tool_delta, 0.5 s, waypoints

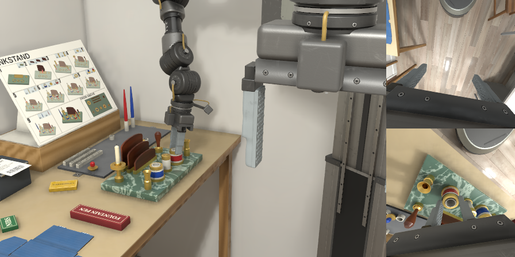R -61 526 1276, -15 99 -6, 39 0 -92, 36. L 110 164 358, 0 100 0, 90 0 -44, 110. Base. Camera 1398, 0 34 94, 100 1 0

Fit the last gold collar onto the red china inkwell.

R500500500500500500515 L500500500 B500500500
